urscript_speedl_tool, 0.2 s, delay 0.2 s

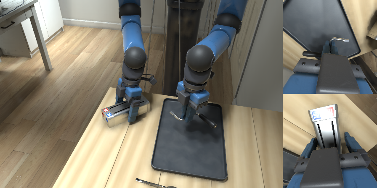R -68 624 671, -20 97 -11, -51 -1 86, 94. L 149 564 575, -5 100 -2, -55 -1 83, 8. Camera 648, -1 63 78, 100 1 0

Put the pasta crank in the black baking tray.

speedl(in_tool([0.038, -0.001, -0.160, 0.00, 0.00, 0.00]), a=5) # right
rq_move(0) # right
speedl(in_tool([-0.005, -0.004, 0.127, 0.00, 0.00, 0.00]), a=5) # left
rq_move(255) # left
